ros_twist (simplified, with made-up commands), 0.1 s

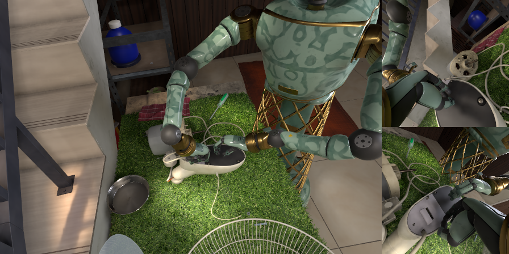R 386 -167 105, 11 -12 -99, -82 55 -16, 0, tips 15 34 89, 16 47 91, 5 37 58. L 301 -123 102, 20 -40 -89, -31 84 -45, 8, tips 13 -30 105, 17 -50 105, 3 -50 105. Camera 730 144 740, -52 -48 -71, -60 79 -10

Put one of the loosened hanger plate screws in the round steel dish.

right_twist: {linear: {x: -0.001, y: 0.010, z: 0.000}, angular: {x: -0.12, y: 0.07, z: 1.28}}
right_gripper: {position: 0.000}
right_thumb: {thumb_x: 0.000, thumb_y: 0.000, thumb_z: 0.000}
right_index: {index_x: 0.000, index_y: 0.000, index_z: 0.000}
right_middle: {middle_x: 0.000, middle_y: 0.000, middle_z: 0.000}
left_twist: {linear: {x: 0.001, y: -0.002, z: 0.004}, angular: {x: 0.00, y: 0.00, z: 0.00}}
left_gripper: {position: 0.020}
left_thumb: {thumb_x: 0.000, thumb_y: 0.000, thumb_z: 0.000}
left_index: {index_x: 0.000, index_y: 0.000, index_z: 0.000}
left_middle: {middle_x: 0.000, middle_y: 0.000, middle_z: 0.000}
